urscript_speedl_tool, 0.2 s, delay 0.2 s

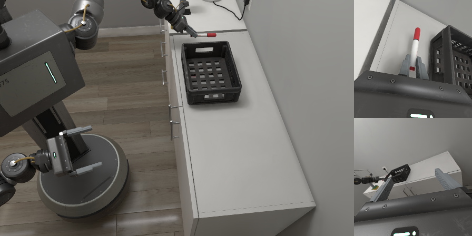R -250 738 406, 92 7 38, 35 25 -90, 110. L 100 911 1165, 76 64 -7, 8 -20 -98, 15. Camera 1793, 1 82 57, 100 -1 0

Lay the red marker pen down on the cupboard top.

speedl(in_tool([0.000, 0.000, 0.000, 0.00, 0.00, 0.00]), a=5) # right
rq_move(0) # right
speedl(in_tool([-0.075, -0.003, 0.065, 0.00, -0.01, 0.10]), a=5) # left
rq_move(234) # left
